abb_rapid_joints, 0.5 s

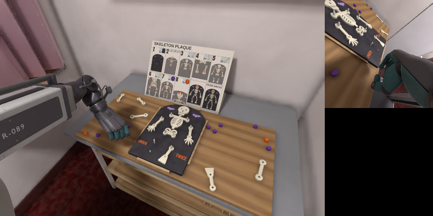R joints -33 72 16 -31 -90 113, 470 153 835, -8 1 -100, 22 -97 -3, 6, tips 18 30 104, 18 66 105, 6 36 87, -9 32 78, -18 32 70. Torso joints 691. Base. Camera 297 -324 1382, 49 57 -66, 72 -69 -6
MoveAbsJ [-32.6,72.2,15.9,-31.5,-89.5,113.3], vmax, fine, tool0;
g_MoveTo 6.1;
Set_thumb [17.8,29.8,103.9];
Set_index [17.8,65.6,105.2];
Set_middle [6.3,36.1,86.5];
Set_ring [-8.9,31.8,78.3];
Set_little [-18.3,32.0,69.9];
Set_torso [690.9];
Set_base [0.0,0.0,0.0];

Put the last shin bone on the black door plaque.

MoveAbsJ [-27.6,70.9,5.5,-34.3,-83.7,107.5], vmax, fine, tool0;
Set_thumb [17.8,29.7,103.9];
Set_index [17.6,65.8,105.5];
Set_middle [6.2,36.0,87.1];
Set_ring [-8.9,31.7,77.9];
Set_little [-18.0,32.2,70.5];
